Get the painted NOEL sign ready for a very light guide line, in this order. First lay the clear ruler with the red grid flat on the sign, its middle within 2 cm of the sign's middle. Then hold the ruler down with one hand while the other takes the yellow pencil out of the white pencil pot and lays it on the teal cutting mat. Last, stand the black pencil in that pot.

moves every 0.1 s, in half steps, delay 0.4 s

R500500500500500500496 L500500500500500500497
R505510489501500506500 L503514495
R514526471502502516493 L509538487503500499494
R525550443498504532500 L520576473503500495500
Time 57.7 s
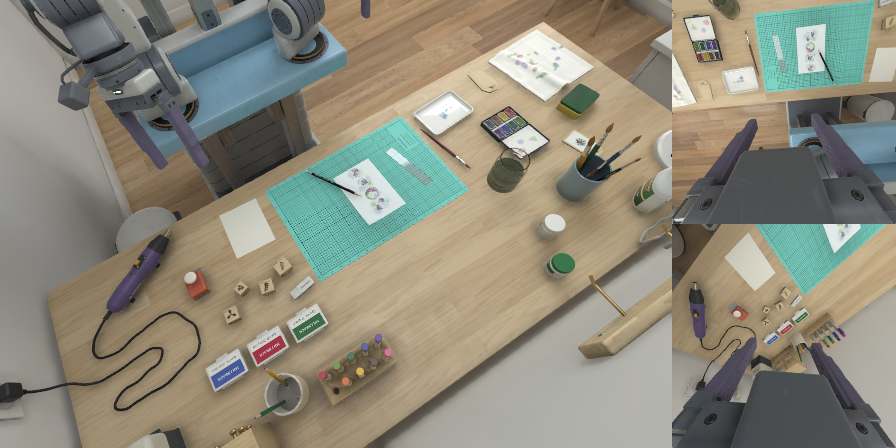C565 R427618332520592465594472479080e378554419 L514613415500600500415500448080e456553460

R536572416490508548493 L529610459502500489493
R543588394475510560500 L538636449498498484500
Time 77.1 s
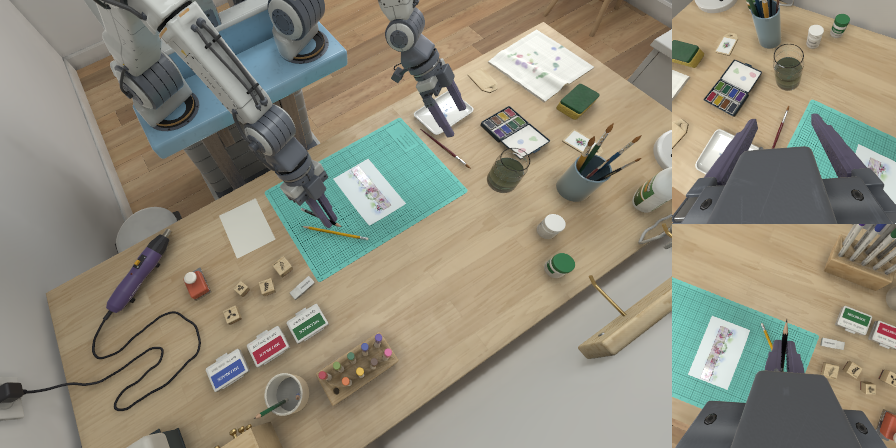C565 R482672327534590472432503427007e419564378 L559675395554579470456496411080e495560433

R445434316439522465500
R446438319440520468500
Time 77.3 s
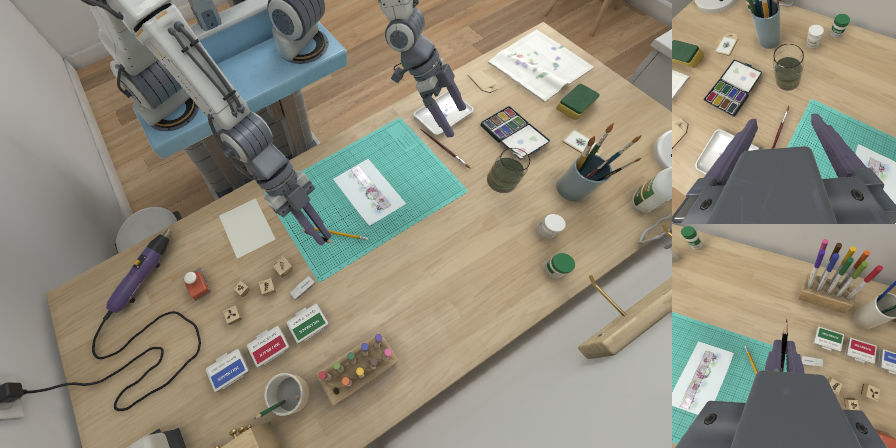C565 R480667318542582461429502429007e415562377 L559675395554579470455496411080e495560433

R448444328443520470500
R450454339449518476500
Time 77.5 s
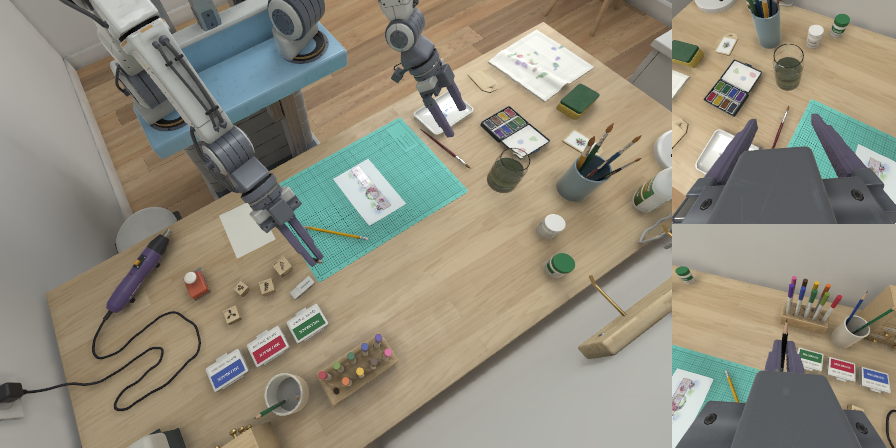C565 R477659301551565444425500433007e412563374 L559675395554579470455496411080e495560433

R457480367462514482500
R467508400476508489500
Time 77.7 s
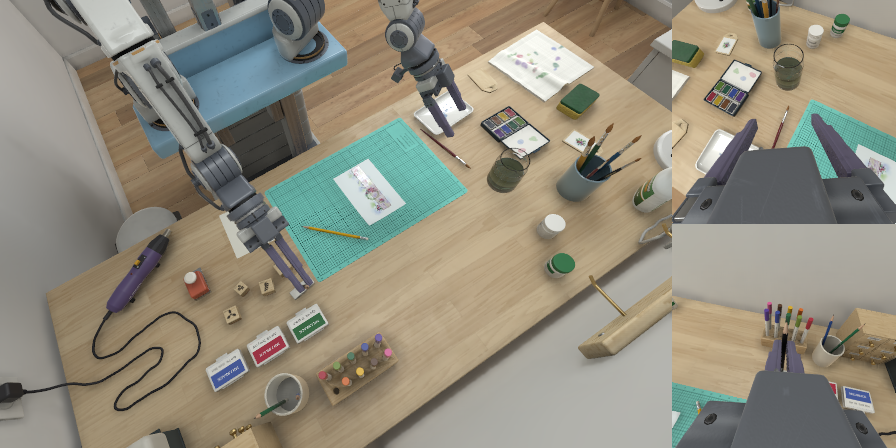C565 R473654287553551432422498438007e412565368 L559675395554579470455496411080e495560433

R480518439487504494500
R491516470
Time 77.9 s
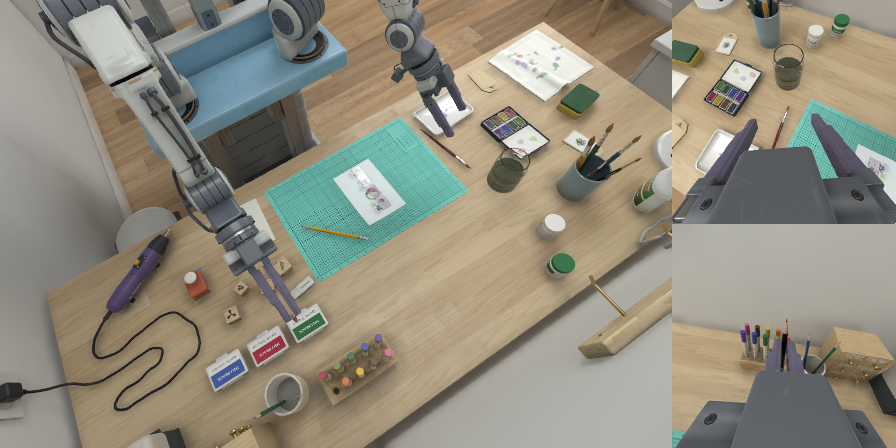C565 R469649273552535422418495443007e412569361 L559675395554579470455496411080e495560433

hold
hold
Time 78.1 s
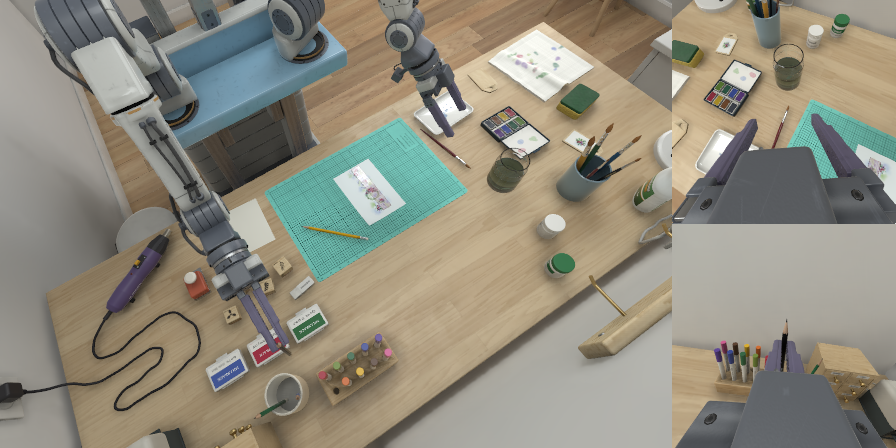C565 R465646261551522417415493447007e412574354 L559675395554579470455496411080e495560433

hold
hold
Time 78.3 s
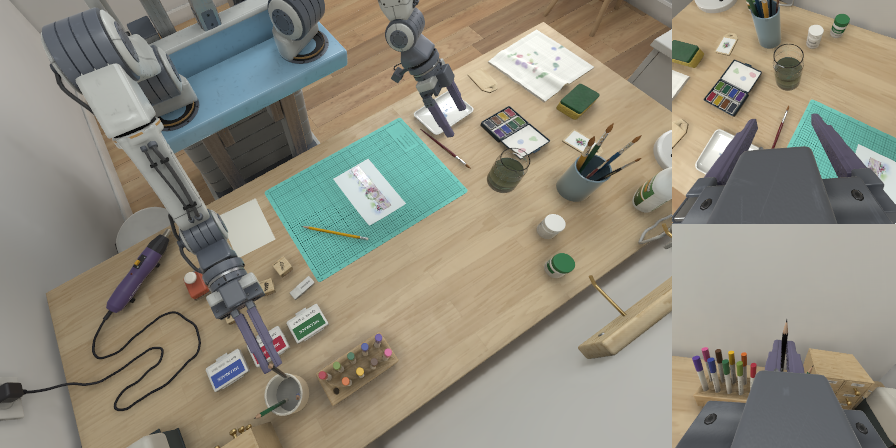C565 R463648255550517415415493448007e412579350 L559675395554579470455496411080e495560433

R498524499
R498550499
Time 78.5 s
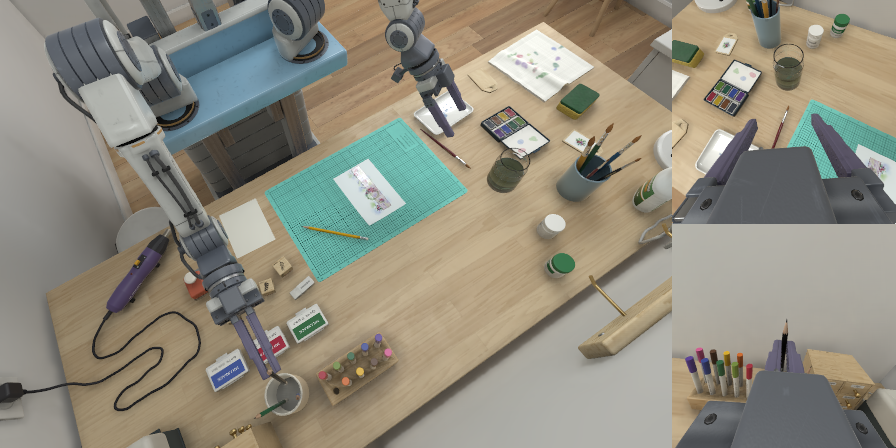C565 R463649254550516415414493449007e412580348 L559675395554579470456496411080e495560433

R498576499
R499586497
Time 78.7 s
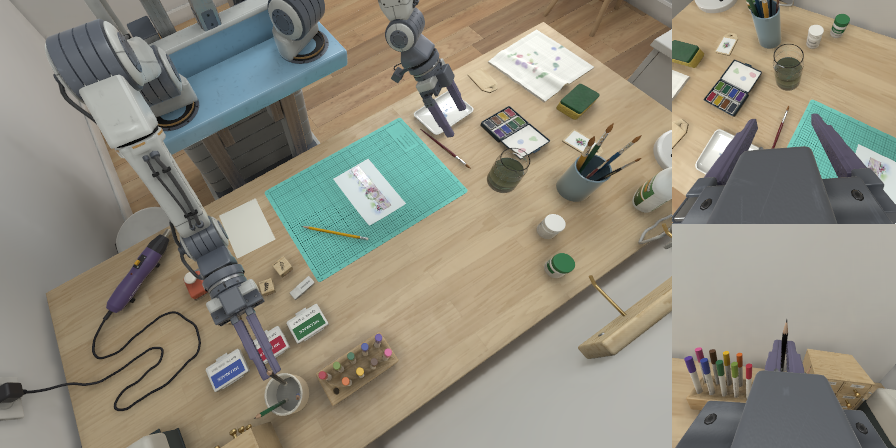C565 R463649254550516415414493449007e412580348 L559675395554579470456496411080e495560433

R498592499
R498590499
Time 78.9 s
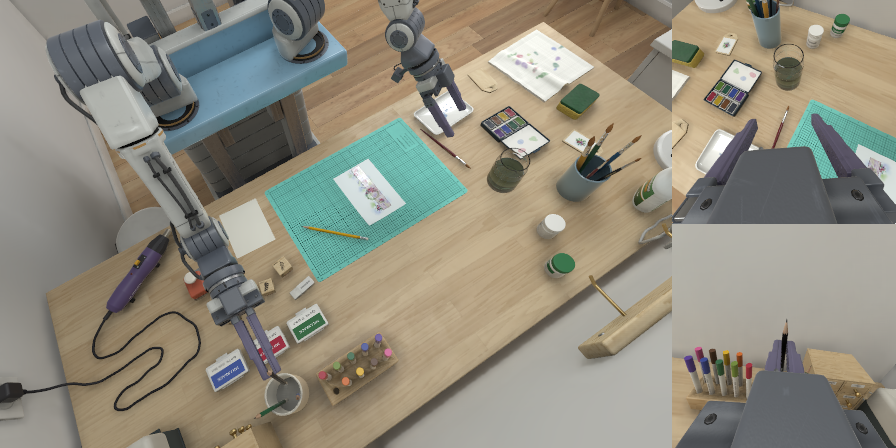C565 R463650254550516415414493449007e413580348 L559675395554579470456496411080e495560433

R499578502
R502560501
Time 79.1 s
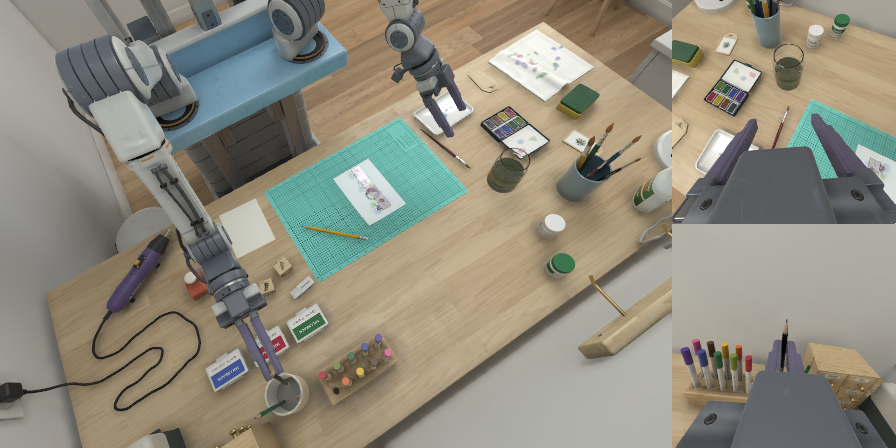C565 R463656254550516415414493449007e414584346 L559675395554579470456496411080e495560433

R501546503
R502534504
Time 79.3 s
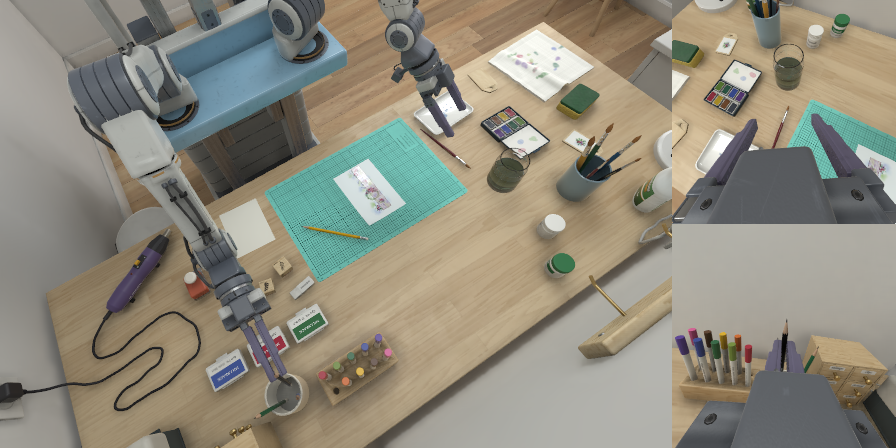C565 R463663253550516415414493449007e415588342 L559675395554579470456496411080e495560433

R501522503
R502512501500500500521
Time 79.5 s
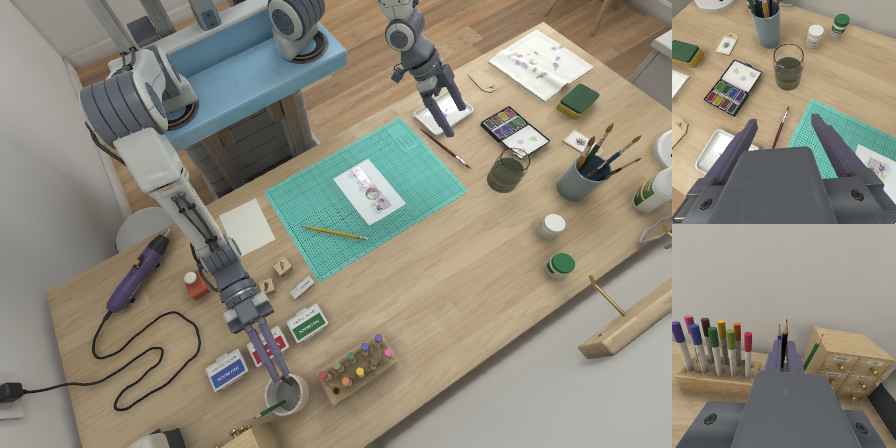C565 R462668253550516415414493449007e416593339 L559675395554579470456496411080e495560433

hold
hold
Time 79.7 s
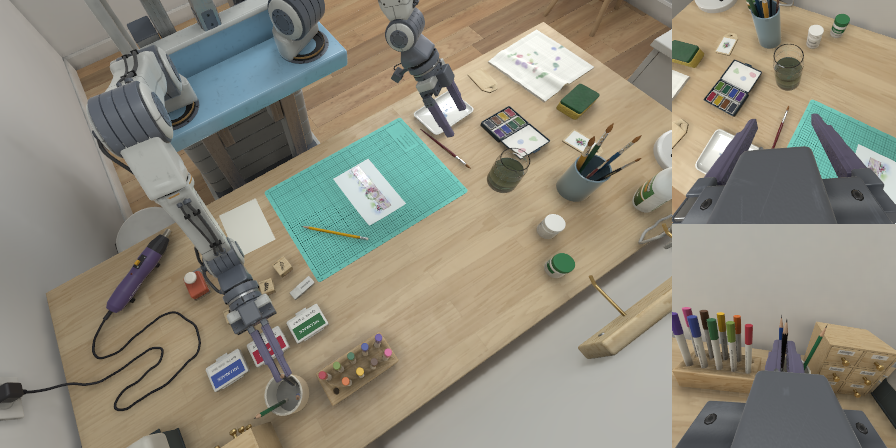C565 R463673254550516415414493449007e417596338 L559675395554579470456496411080e495560433

hold
hold
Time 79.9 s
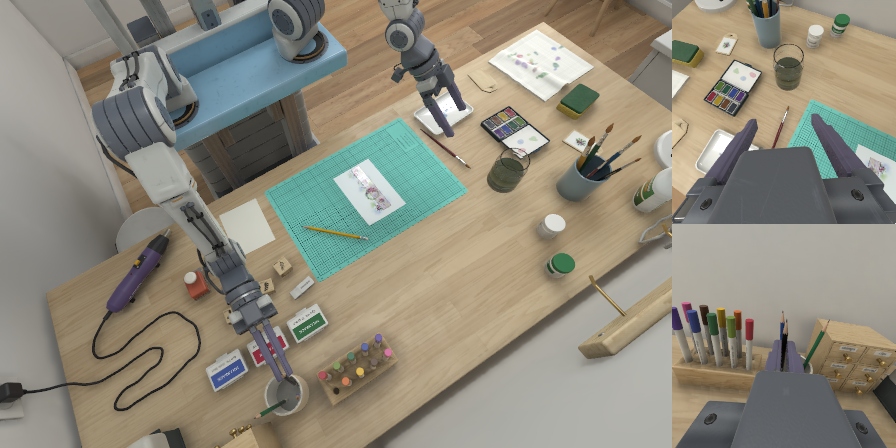C565 R463675254550516415414493449007e418598337 L559675395554579470456496411080e495560433

hold
R493476510
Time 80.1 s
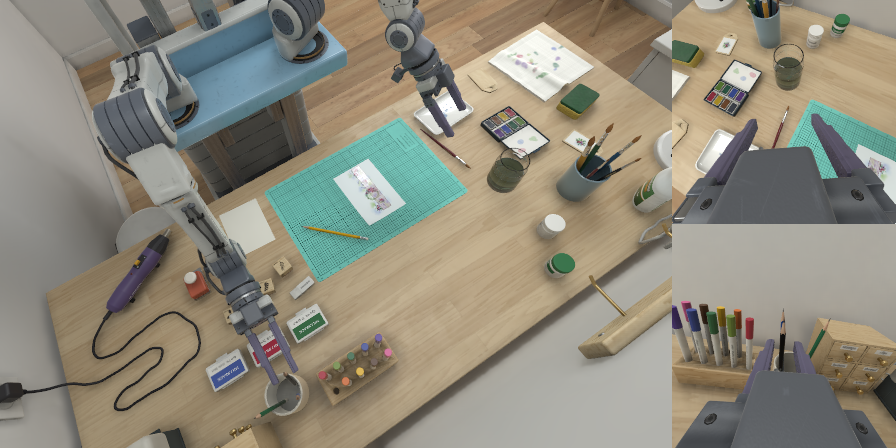C565 R463675254550516415414493449028e418599337 L559675395554579470456496411080e495560433

R488450518
R482424531
R478412538500500500540
R474398547500500500540
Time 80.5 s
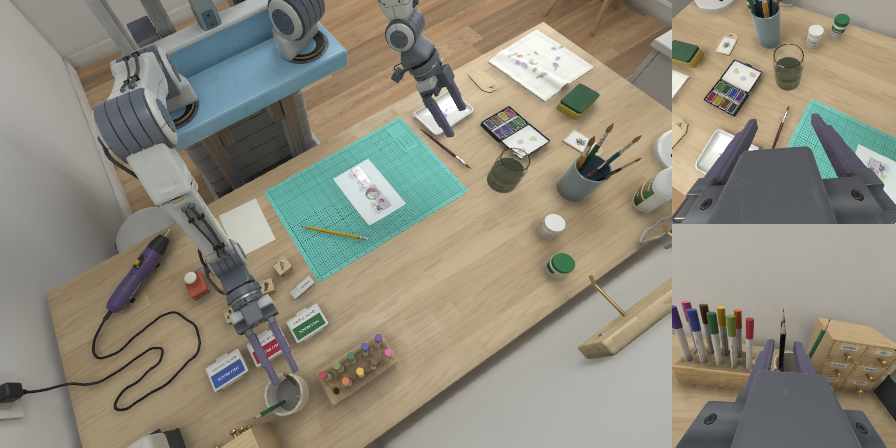C565 R463675254550516415414493449028e418599337 L559675395554579470456496411080e495560433

R471390552500500500540
R472398551500500500540
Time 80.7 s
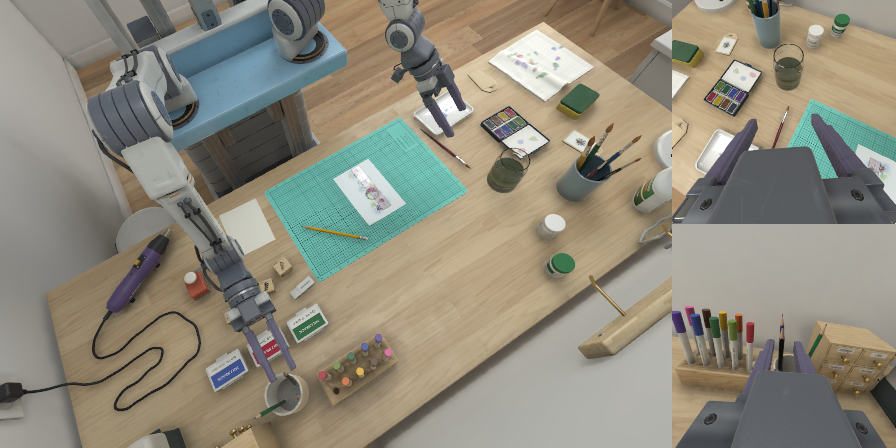C565 R462671255550516415414493449028e417596338 L559675395554579470456496411080e495560433

R475414541500500500540
R484446528500500500535
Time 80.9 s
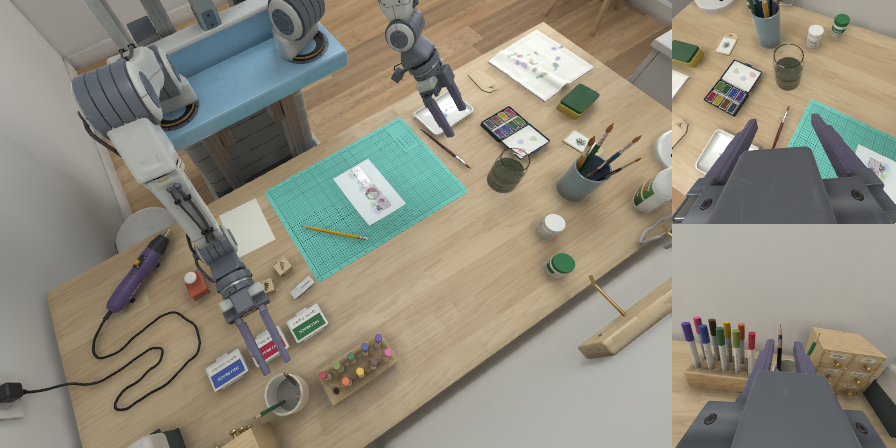C565 R461666257550516415414493449028e415590341 L559675395554579470456497411080e495560433

hold
hold
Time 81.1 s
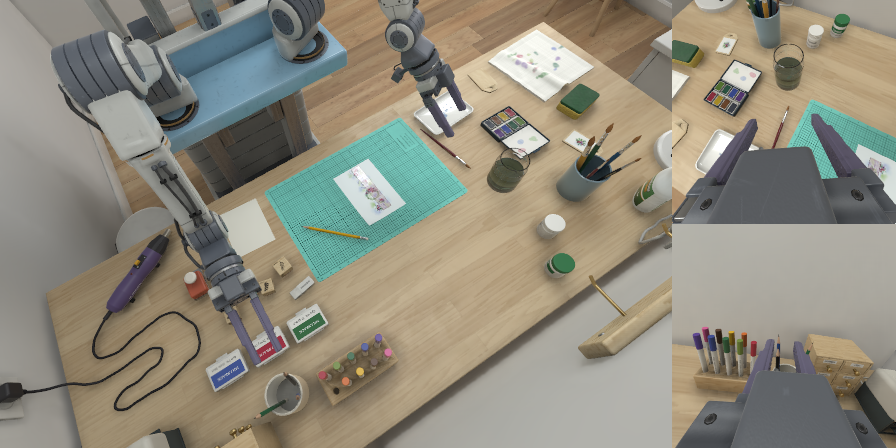C565 R458656262550516415414493449030e413582346 L559675395554579470456497410080e495560433

R499496502
hold
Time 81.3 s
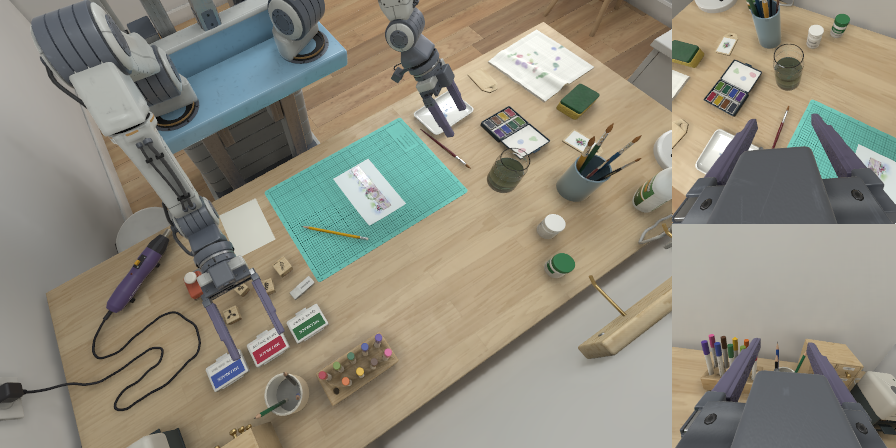C565 R456649265550516415414493449068e410576352 L559675395554579470456497410080e495560433

hold
hold
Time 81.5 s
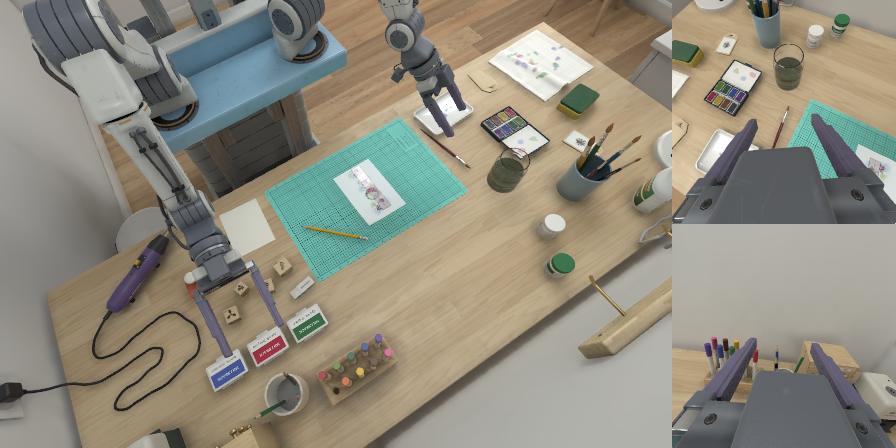C565 R455647267550516415414493449080e409573354 L559675395554579470456496410080e495560433

hold
hold
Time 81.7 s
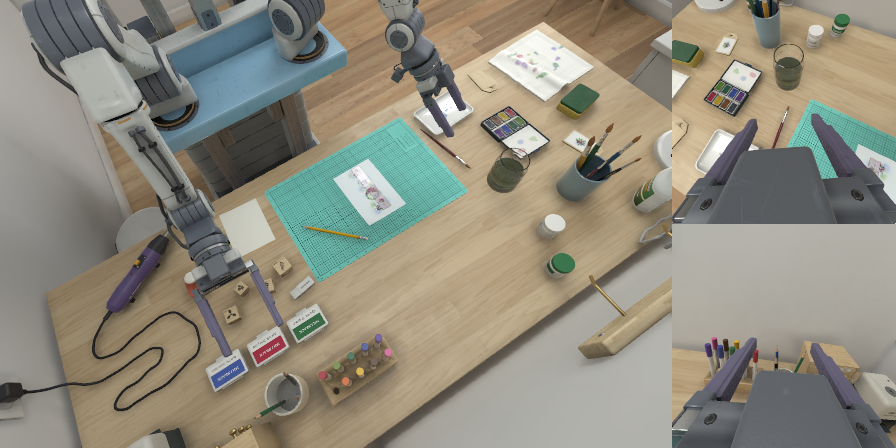C565 R455647267550516415414493449080e409573354 L559675395554579470456496411080e495560433

hold
hold
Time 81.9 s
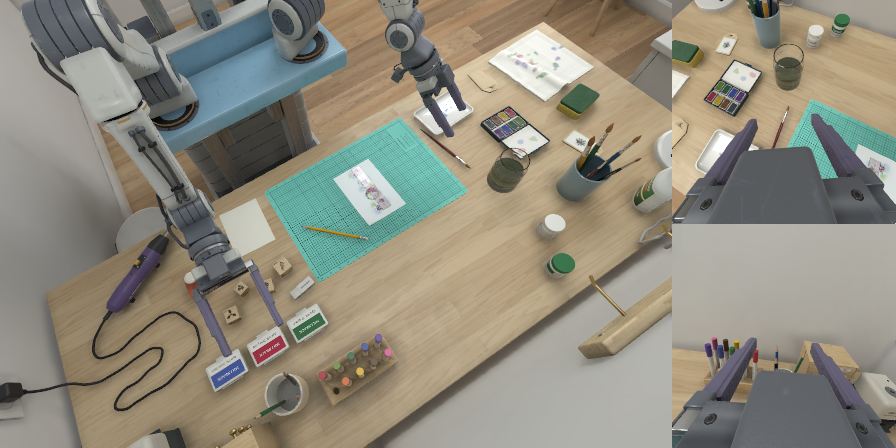C565 R455647267550516415414493449080e409573355 L559675395554579470456496411080e495560433

hold
hold
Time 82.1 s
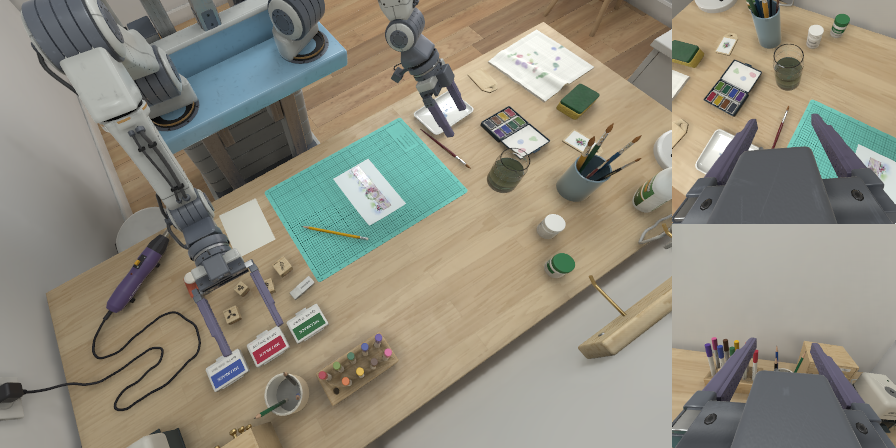C565 R455647267550516415414493449080e409573355 L559675395554579470456496411080e495560433

hold
hold
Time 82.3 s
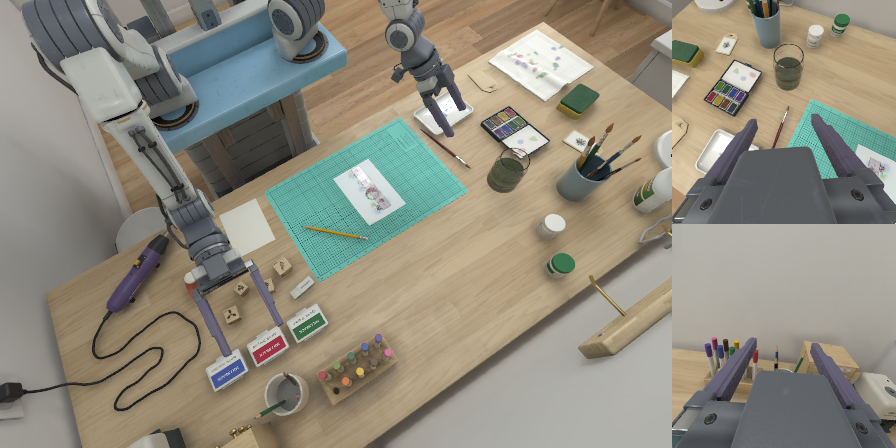C565 R455647267550516415414493449080e409573355 L559675395554579470456496411080e495560433

done
